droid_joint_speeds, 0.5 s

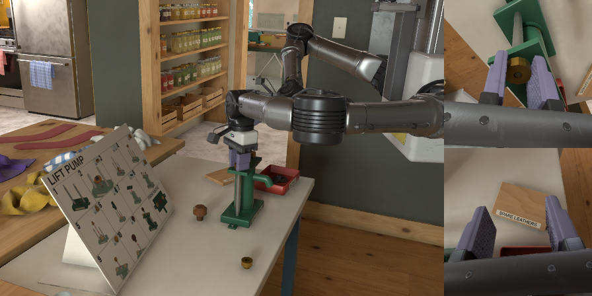R joints 112 41 -126 134 39 -86 -59, 494 -213 213, 75 -25 -62, -32 -95 0, 57. L joints 94 30 -99 98 92 -82 -79, 533 109 175, 0 0 -100, 56 -83 0, 25. Torso joints 303. Base. Camera 534 1226 617, 4 -94 -33, -100 -5 3

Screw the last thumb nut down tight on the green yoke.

[0.00, 0.00, 0.00, 0.00, 0.00, 0.00, 0.00, 0.39, -0.01, 0.01, 0.02, 0.00, -0.01, -0.02, -0.08, 1.00, 0.000, 0.000, 0.000, 0.000]
